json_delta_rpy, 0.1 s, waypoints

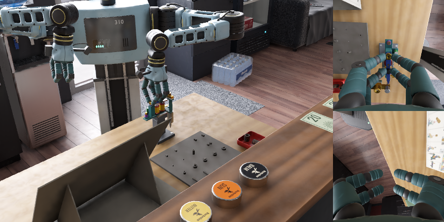R 429 -173 1120, 5 -20 -98, 96 26 0, 18, tips 19 -17 109, 19 17 109, -19 17 109, -19 -17 109. L 352 138 986, 7 -9 -99, -82 -58 0, 8, tips 18 12 130, 19 -12 130, -19 -11 130, -19 11 131. Base. Camera 1593 21 1639, -86 11 -49, 14 99 -3

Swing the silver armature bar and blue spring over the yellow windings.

{"right": {"position": {"x": 0.0, "y": -0.3, "z": 0.0}, "rotation": {"roll": 0.0, "pitch": 0.0, "yaw": 0.7}, "thumb": {"thumb_x": 0.0, "thumb_y": 0.0, "thumb_z": -0.1}, "index": {"index_x": 0.0, "index_y": 0.0, "index_z": -0.1}, "middle": {"middle_x": 0.0, "middle_y": 0.2, "middle_z": 0.1}, "ring": {"ring_x": 0.0, "ring_y": -0.2, "ring_z": 0.1}}, "left": {"position": {"x": 0.7, "y": 0.8, "z": -1.3}, "rotation": {"roll": 0.2, "pitch": 0.2, "yaw": -1.9}, "grip": 0.00, "thumb": {"thumb_x": 0.0, "thumb_y": -7.7, "thumb_z": -2.9}, "index": {"index_x": -1.0, "index_y": 13.9, "index_z": -6.0}, "middle": {"middle_x": -1.0, "middle_y": 10.2, "middle_z": -4.1}, "ring": {"ring_x": -1.0, "ring_y": -10.8, "ring_z": -4.8}}}
